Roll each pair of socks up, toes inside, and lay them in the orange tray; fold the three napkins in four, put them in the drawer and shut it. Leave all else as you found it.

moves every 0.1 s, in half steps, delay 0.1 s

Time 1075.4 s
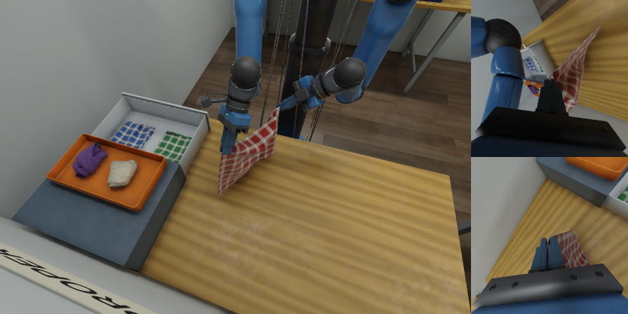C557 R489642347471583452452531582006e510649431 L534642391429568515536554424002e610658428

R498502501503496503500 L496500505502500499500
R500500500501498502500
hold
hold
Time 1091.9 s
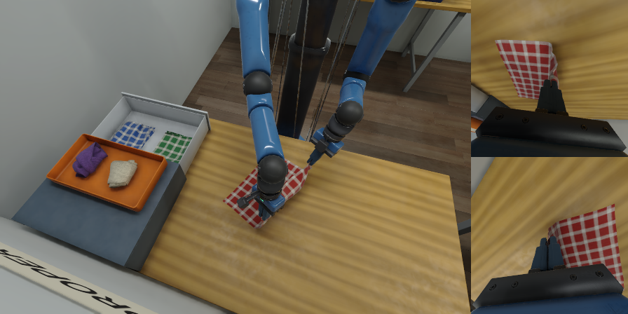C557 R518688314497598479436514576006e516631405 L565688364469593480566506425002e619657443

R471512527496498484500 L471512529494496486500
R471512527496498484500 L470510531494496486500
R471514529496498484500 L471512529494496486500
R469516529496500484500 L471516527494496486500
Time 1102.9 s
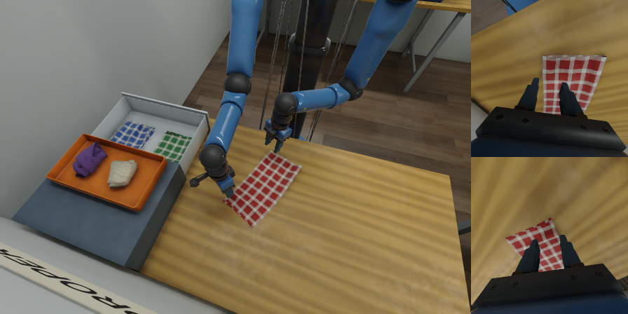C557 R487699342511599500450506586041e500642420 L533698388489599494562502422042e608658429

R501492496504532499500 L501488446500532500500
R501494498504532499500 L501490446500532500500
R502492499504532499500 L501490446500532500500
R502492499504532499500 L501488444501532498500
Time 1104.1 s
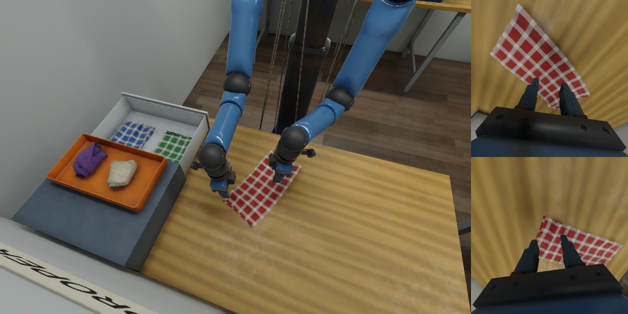C557 R487694340512599501521496598044e499640417 L532692352489599503493503400042e591652407

R502492499504530499500 L464494446501534498500
R502492499504532501500 L460496445500534500500
R501492496504532501500 L460496445500532500500
R501492498504530499500 L462494445500532500500
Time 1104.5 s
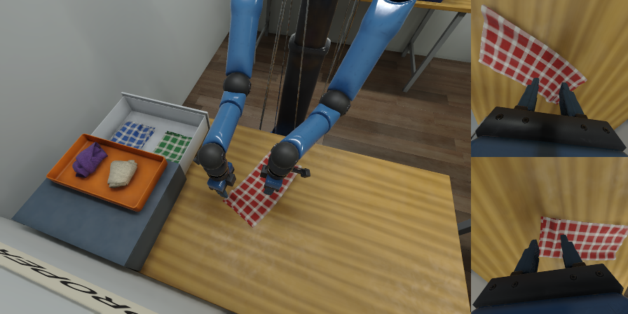C557 R488692340512599502543493590044e499640416 L525692340491599507468504405042e582645395

R501492498504530499500 L462494445500532500500
R501492498504526499500 L459496447500532500500
R502494499504520499500 L461496449498530499500
R502496501502514501500 L467496455498526499500
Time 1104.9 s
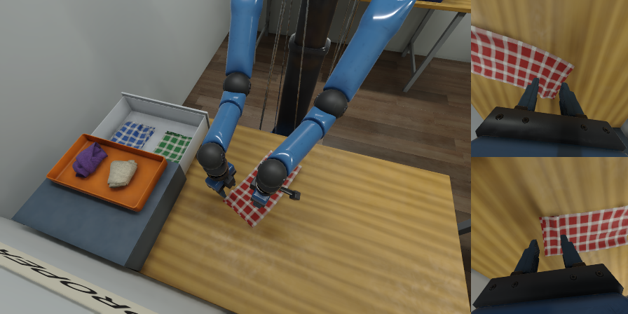C557 R488691339513599502562490578044e499639415 L516691328493599510446505416042e572632383

R500498500500508500500 L474498466500520500500
L484498477499514502500
L491498487499508502500
hold
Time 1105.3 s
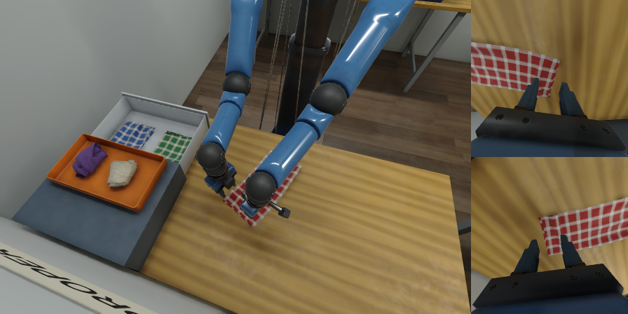C557 R488690339513599502568489573044e499639415 L510690319495599511433505426042e564618373

hold
hold
hold
L500500500
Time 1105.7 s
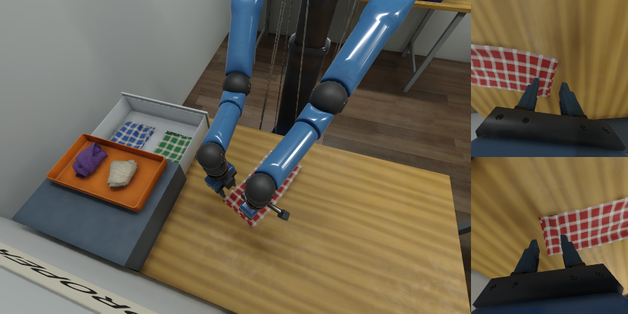C557 R488690339513599502567489573044e499639415 L510690319495599511432504427042e563616373

R502508501e500508500 L500508500e498506499
R502522501e500522500 L500520500e498522499
R499538502e500536500 L500536500e498534499
R500548500e500542500 L500548500e497536497
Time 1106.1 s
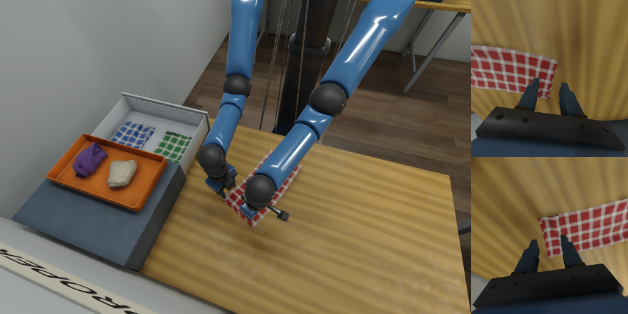C557 R488694339513599502567489573044e499641415 L510694319495599511432504427042e563618372

R500550500e500542500 L500550500e497534497
R500542500e500540500 L500544500e498536499
R500536500e500538500 L500538500e500540500
R500536500e501540498 L500536500e500540500
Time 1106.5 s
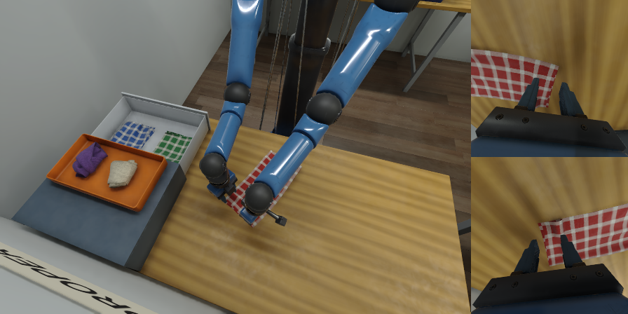C557 R488704339513599502567489573044e499650415 L510704319495599511432504427042e563626372

R500538500e500540500 L499538502e499542502
R500538500e500540500 L500538500e499542502
R500536500e500540500 L500536500e499542502
R500526500e501540498 L500528500e501546502
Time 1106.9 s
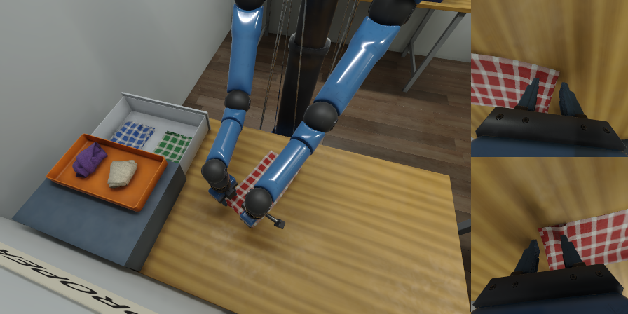C557 R488713339513599502567489573044e499659415 L510713319495599511432504427042e563635372

R500512500e501524498 Le501532502
hold
hold
R501502502
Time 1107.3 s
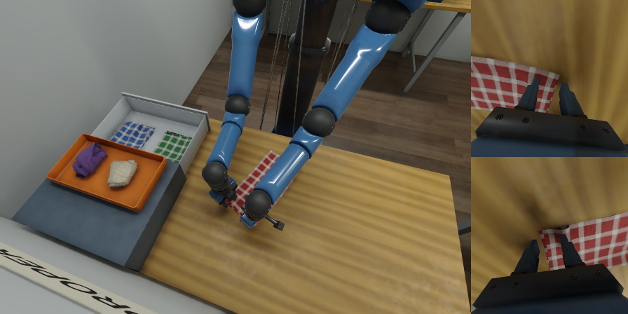C557 R488715339513599502567490573044e499664415 L509715319495599511432504427042e563642372

hold
L500502500
R500508500 L500510500
R500518500 L502518501
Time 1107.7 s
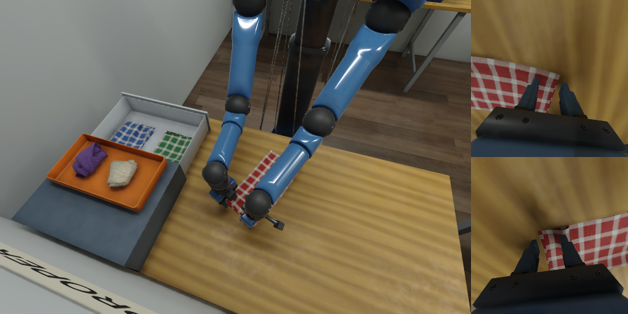C557 R488716339513599502567490573044e499664415 L509716319495599511432504427042e563641372

R499522502 L502522501
R499520502 L500524500
R500514500 L500518500
R502512501502500501495 L499516502500500500495
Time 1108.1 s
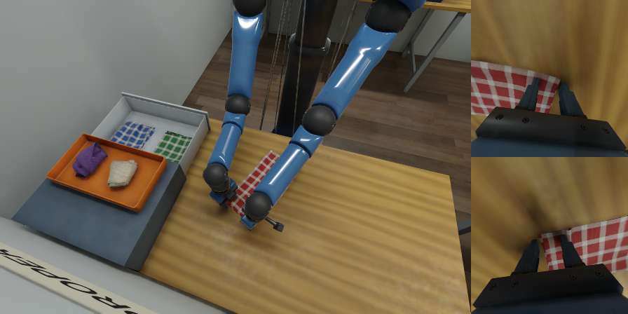C557 R488719339513599501567490573044e499664415 L510719319494599510432504427041e562638371

R501510502502500499500 L501512502
R503508503 L503512503502500499494
R505508506503500497494 L507510506502500499494
R508508509502500499494 L508510509
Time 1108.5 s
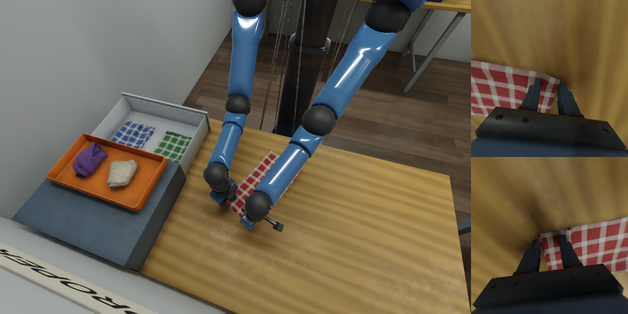C557 R488719339512599501568491573036e499664416 L509719318494599510432503427031e562638371

R509508511502500499494 L507508510502500499495
R509506511 L507506510
R508506509503500497494 L506508508502500501496
R508506509 L506508508
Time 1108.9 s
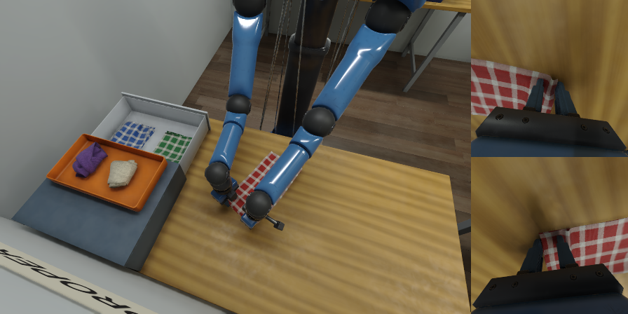C557 R489719340512599501567491573025e500665417 L510719320495599510432504427022e563642373

R508506509503500497494 L507508506501500498496
R508506509 L507508506501500498494
R506506508502500499494 L507508506500500500496
R506508508 L507508506502500501494
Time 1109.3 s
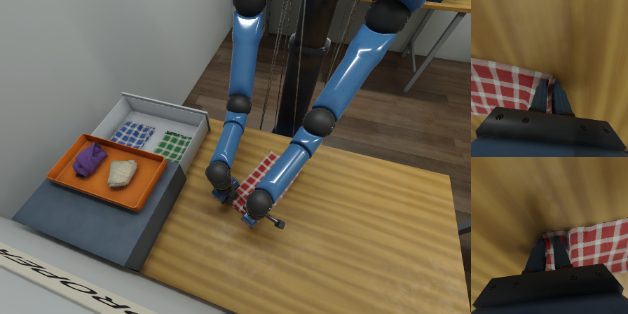C557 R490719341512599501567491573015e500666418 L511719320495599510432504427014e564644374

R508506509503500497495 L507508506
R508506509 L507508506500500500497
R508506509502502499497 L506508508
L506508508502500501497
